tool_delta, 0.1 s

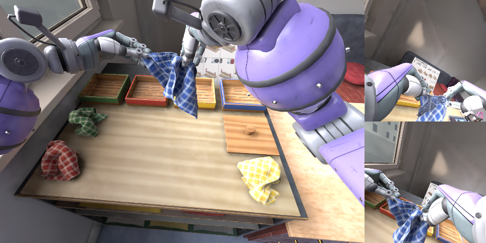R 8 195 356, -25 93 26, 7 -25 97, 0, tips 15 39 124, 21 51 126, 3 49 126, -13 47 121. L -88 185 362, 95 31 0, 0 2 -100, 0, tips 14 -46 125, 21 -52 126, 2 -54 127, -13 -47 122. Base. Head 0 50. Camera 538, 0 77 64, 100 0 0

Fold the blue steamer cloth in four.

R497500501t506541476i497474486m503487492r500501500 L514500492500494501501t507456473i497525486m503517491r500500500 E500500
